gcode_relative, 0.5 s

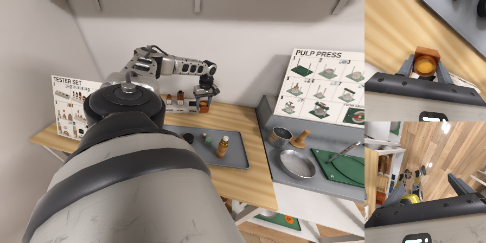R 292 -278 362, 0 0 -100, 0 -100 0, 110. L 399 573 86, 0 0 -100, -99 15 0, 53. Base. Head 68 43. Camera 71 77 514, 27 67 -69, 93 -38 0

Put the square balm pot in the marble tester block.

T2 G91 G1 X-7.2 Y67.2 Z6.6 A0.0 B0.0 C52.1 S43.3
